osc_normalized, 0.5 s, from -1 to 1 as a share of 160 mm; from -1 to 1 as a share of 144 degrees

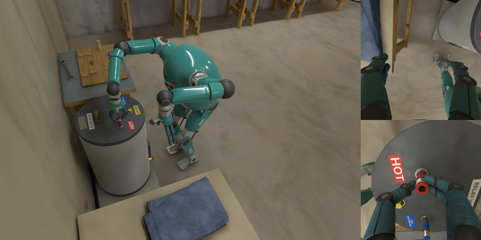R 551 65 865, 0 1 -100, 98 -20 0, 15, tips 0 -16 144, 12 15 145, -12 17 146. L 424 428 1029, 0 0 -100, 0 -100 0, 126, tips 0 75 145, 12 -74 147, -12 -74 147. Base. Camera 819 1160 2001, -38 -57 -73, -85 52 3

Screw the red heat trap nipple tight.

[0.007, 0.011, -0.001, 0.002, 0.000, -0.437, 1.00, 0.000, 0.000, 0.000, 0.000, 0.000, 0.000, 0.000, 0.000, 0.000, 0.000, 0.000, 0.000, 0.000, 0.000, 0.000, -1.00, 0.000, 0.000, 0.000, 0.000, 0.000, 0.000, 0.000, 0.000, 0.000, 0.000, 0.000, 0.000]
